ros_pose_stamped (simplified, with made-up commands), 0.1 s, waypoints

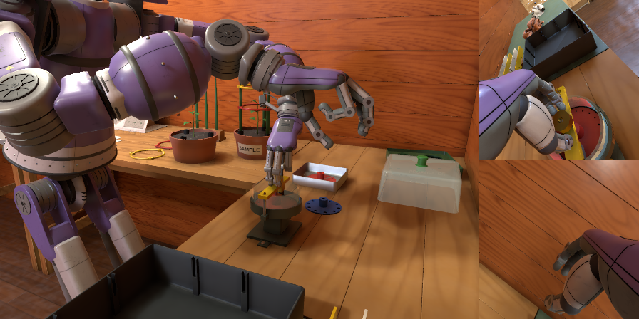R 665 -72 304, 46 9 -88, 87 17 47, 40, tips 15 20 124, 24 74 125, 6 74 125, -10 40 66. L 483 115 141, 0 1 -100, -16 99 1, 37, tips 15 -21 124, 24 -73 125, 6 -74 125, -10 -40 64. Base. Camera 779 -630 434, -45 84 -30, 88 47 -1
right_pose: {position: {x: 0.6652, y: -0.0720, z: 0.3035}, orientation: {x: 0.618, y: 0.749, z: 0.186, w: 0.151}}
right_gripper: {position: 0.0395}
right_thumb: {thumb_x: 0.0152, thumb_y: 0.0196, thumb_z: 0.1241}
right_index: {index_x: 0.0238, index_y: 0.0740, index_z: 0.1254}
right_middle: {middle_x: 0.0064, middle_y: 0.0741, middle_z: 0.1254}
right_ring: {ring_x: -0.0100, ring_y: 0.0405, ring_z: 0.0656}
left_pose: {position: {x: 0.4835, y: 0.1146, z: 0.1410}, orientation: {x: 0.078, y: -0.997, z: -0.007, w: 0.001}}
left_gripper: {position: 0.0374}
left_thumb: {thumb_x: 0.0148, thumb_y: -0.0210, thumb_z: 0.1242}
left_index: {index_x: 0.0240, index_y: -0.0728, index_z: 0.1248}
left_middle: {middle_x: 0.0063, middle_y: -0.0739, middle_z: 0.1252}
left_ring: {ring_x: -0.0101, ring_y: -0.0400, ring_z: 0.0642}
base: {forward: 0.0000, left: 0.0000, turn_left: 0.000}

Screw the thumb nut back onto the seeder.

right_pose: {position: {x: 0.6651, y: -0.0720, z: 0.3031}, orientation: {x: 0.619, y: 0.748, z: 0.185, w: 0.149}}
right_gripper: {position: 0.0397}
right_thumb: {thumb_x: 0.0153, thumb_y: 0.0193, thumb_z: 0.1241}
right_ring: {ring_x: -0.0100, ring_y: 0.0407, ring_z: 0.0645}
left_pose: {position: {x: 0.4825, y: 0.1123, z: 0.1420}, orientation: {x: 0.168, y: -0.986, z: 0.000, w: 0.001}}
left_gripper: {position: 0.0380}
left_thumb: {thumb_x: 0.0148, thumb_y: -0.0206, thumb_z: 0.1242}
left_index: {index_x: 0.0240, index_y: -0.0729, index_z: 0.1248}
left_middle: {middle_x: 0.0063, middle_y: -0.0729, middle_z: 0.1250}
left_ring: {ring_x: -0.0099, ring_y: -0.0402, ring_z: 0.0660}
base: {forward: -0.0001, left: -0.0001, turn_left: 0.000}
